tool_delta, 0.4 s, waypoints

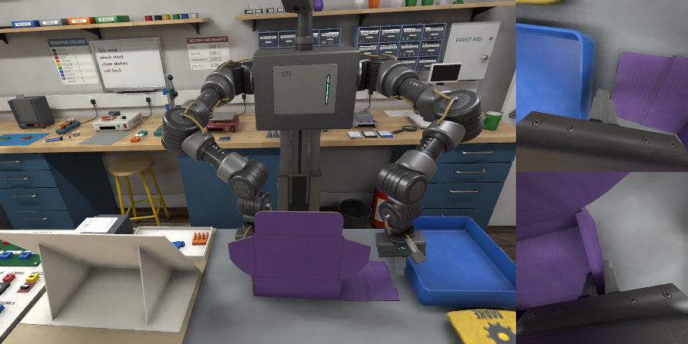R -33 648 621, -1 99 -15, -100 0 10, 9. L 361 635 584, 18 98 2, -97 17 17, 0. Base. Camera 673, -2 47 88, 100 5 0

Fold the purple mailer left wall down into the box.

R499502509500499500497 L505519524500501500500 B500500500
